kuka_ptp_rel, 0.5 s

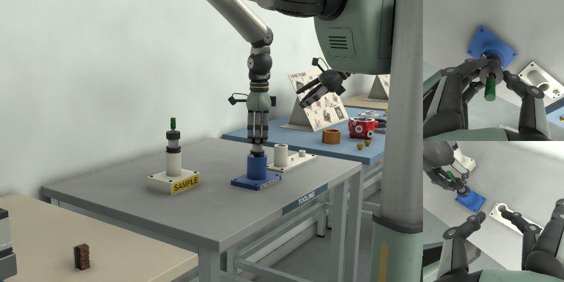R joints 55 71 -76 126 -32 -9 161, 488 -140 1100, 39 63 -67, 85 -53 0, 28, tips 0 -23 144, 23 103 129, 0 22 146, -23 102 130. L joints 101 14 -127 106 -54 2 -38, 460 68 1011, 0 0 -100, 81 -59 0, 36, tips 0 24 144, 23 -20 145, 0 -30 147, -23 -18 145. Torso joints 922. Base. Camera -870 998 1369, 85 -48 -22, -50 -87 0

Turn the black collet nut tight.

R: PTP_REL {A1 -0.03, A2 -0.10, A3 -0.04, A4 -0.09, A5 0.02, A6 -0.04, A7 -0.05}
R: GRIP(27.6)
L: PTP_REL {A1 1.47, A2 -1.30, A3 -2.17, A4 0.62, A5 2.17, A6 0.58, A7 -56.14}
L: GRIP(21.6)
L: SET_middle({middle_x 0.0, middle_y 1.1, middle_z 0.0})
